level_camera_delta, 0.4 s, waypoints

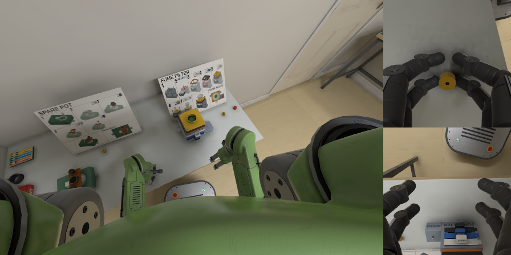R 154 674 168, 0 100 0, -91 0 -41, 79, tips 18 -48 147, 18 47 146, -18 48 147, -18 -48 147. L -231 838 122, 0 100 0, -6 0 -100, 8, tips 19 14 144, 18 -11 144, -18 -17 146, -18 19 146. Base. Camera 853, 0 89 45, 100 0 0

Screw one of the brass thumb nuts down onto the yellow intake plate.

R500500500500500500501t500500500i500500500m500500500r500500500 L500496500500500500492t500496499i500507497m500514495r500487495 B500500500
